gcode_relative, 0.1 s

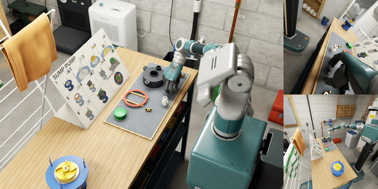R 411 -549 31, 0 0 -100, 18 98 0, 40, tips 15 20 124, 24 74 125, 6 74 125, -10 40 66, -21 39 59. Base. Camera -16 620 1194, 33 -64 -70, -89 -45 -1

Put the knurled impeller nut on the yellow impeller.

G91 G1 X-0.1 Y-0.5 Z-0.6 A0.0 B0.0 C0.0 S40.3
